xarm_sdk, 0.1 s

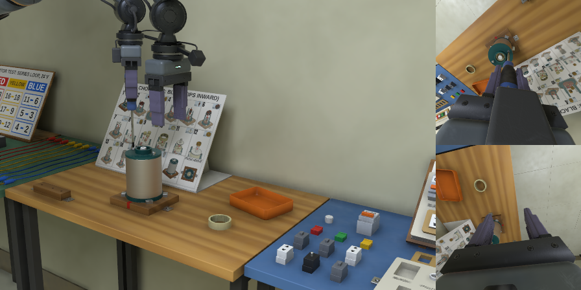R 385 -274 289, 1 0 -100, -93 -37 -1, 62. L 420 -5 299, -1 1 -100, 38 93 0, 30. Base. Camera -109 -1184 514, 54 80 -27, 83 -56 1
right.set_servo_cartesian([384.5, -273.7, 288.9, -179.6, 0.1, -68.1])
right.set_gripper_position(562)
left.set_servo_cartesian([419.8, -5.2, 298.7, 179.9, -0.6, 157.9])
left.set_gripper_position(270)
base.move(0.0, 0.0, 0.0)

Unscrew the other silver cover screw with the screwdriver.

right.set_servo_cartesian([384.6, -273.8, 288.9, -179.6, 0.1, -68.1])
left.set_servo_cartesian([420.3, -5.5, 299.3, 179.9, -0.6, 128.9])
left.set_gripper_position(5)
base.move(0.0, 0.1, 0.0)
